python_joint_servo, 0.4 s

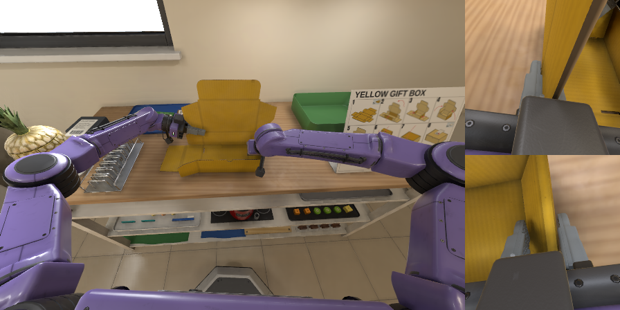R joints 107 36 74 110 -91 -79 99, 566 -77 39, 57 6 -82, 8 -100 -2, 37. L joints 96 41 68 61 21 -78 -80, 639 148 81, 6 -95 -30, -100 -4 -8, 6. Torso joints 585. Base. Head 2 48. Camera 129 4 500, 67 2 -74, 3 -100 0
right.servo_j([1.861, 0.631, 1.288, 1.919, -1.586, -1.384, 1.733])
right.gripper.move(0.037)
left.servo_j([1.673, 0.718, 1.195, 1.064, 0.374, -1.366, -1.395])
left.gripper.move(0.006)
torso.move(0.585)
base.move(0.000, 0.000, 0.000)
head.move(0.034, 0.836)

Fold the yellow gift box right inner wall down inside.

right.servo_j([1.866, 0.640, 1.270, 1.922, -1.591, -1.392, 1.721])
right.gripper.move(0.021)
left.servo_j([1.680, 0.715, 1.188, 1.064, 0.361, -1.362, -1.392])
left.gripper.move(0.000)
